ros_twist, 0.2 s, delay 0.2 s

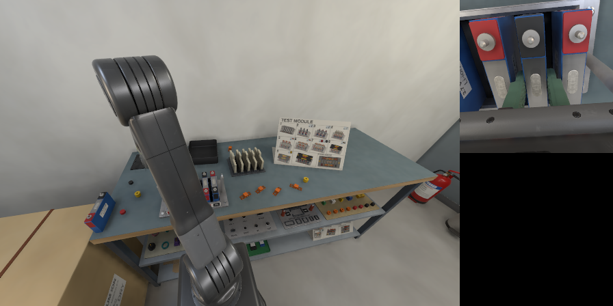R 436 133 90, 0 0 -100, 0 100 0, 26. Base. Head -11 38. Camera -84 -15 684, 77 -15 -62, -19 -98 0

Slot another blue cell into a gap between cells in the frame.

twist: {linear: {x: 0.000, y: 0.000, z: 0.000}, angular: {x: 0.00, y: 0.00, z: 0.00}}
gripper: {position: 0.041}
cmd_vel: {linear: {x: 0.000, y: 0.000}, angular: {z: 0.00}}
head: {pan: 0.00, tilt: 0.00}
